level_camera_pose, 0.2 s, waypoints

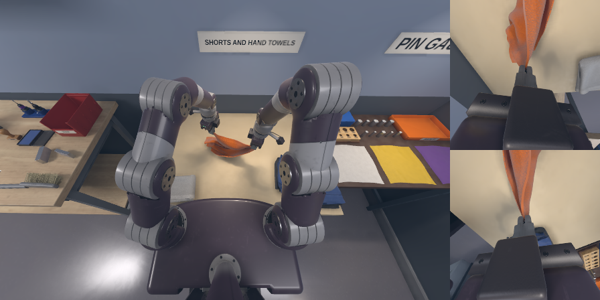R 144 617 407, -4 99 10, 33 -8 94, 3. L -70 618 502, 1 99 12, -45 11 -89, 3. Base. Head 0 58. Camera 1608, 0 85 53, 100 0 0
R536654352496599510533492594003 L482654376501599512455511411003 B500500500 E500500

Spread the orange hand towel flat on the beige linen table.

R536648350499599511527489596000 L481648369500599511465511407004
